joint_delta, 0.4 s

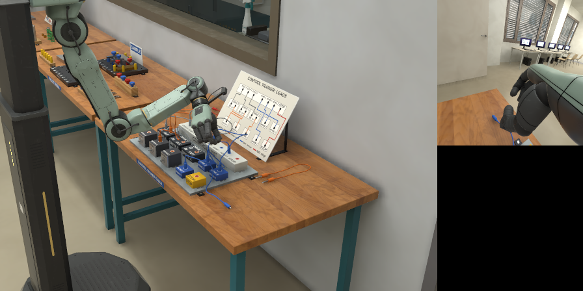R joints 16 14 104 -65 -108 102, 475 -333 206, 15 -54 -83, -73 -63 27, 14, tips 22 33 129, 23 79 130, 8 53 90, -13 48 80. Torso joints 651. Base. Camera -482 -1840 1078, 48 76 -44, 84 -54 1

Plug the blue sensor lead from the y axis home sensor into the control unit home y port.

R556515453571489665501t500500500i500500500m500500500r500501500 B500500500
